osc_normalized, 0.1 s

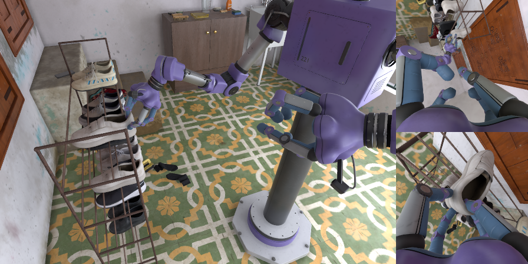R 698 -404 972, 63 -17 -76, -25 -97 1, 63, tips 0 -41 178, -4 -1 173, 1 42 177, -36 -1 176. L 571 154 1241, 32 -87 -38, 81 46 -37, 14, tips 0 0 179, 34 0 132, 0 -34 132, -34 0 132. Camera 930 397 1562, -45 -62 -64, -81 58 1

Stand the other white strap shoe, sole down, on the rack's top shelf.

[0.035, -0.011, -0.055, 0.000, 0.000, 0.000, 0.51, 0.000, 0.000, 0.000, 0.000, 0.000, 0.000, 0.000, 0.000, 0.000, 0.000, 0.000, 0.000, 0.000, 0.000, 0.000, 0.000, 0.000, 0.000, 0.85, 0.000, 0.000, 0.000, 0.000, 0.000, 0.000, 0.000, 0.000, 0.000, 0.000, 0.000, 0.000]
